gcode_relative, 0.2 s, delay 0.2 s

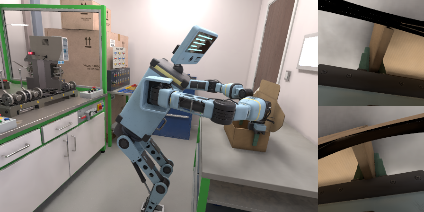R 598 -164 46, 0 0 -100, 3 -100 0, 16. L 585 137 56, 0 0 -100, 3 -100 0, 9. Base. Camera 252 -1210 485, -18 95 -26, 98 20 6

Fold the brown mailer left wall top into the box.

T2 G91 G1 X-0.3 Y0.0 Z-1.5 A0.0 B0.0 C0.0 S6.1
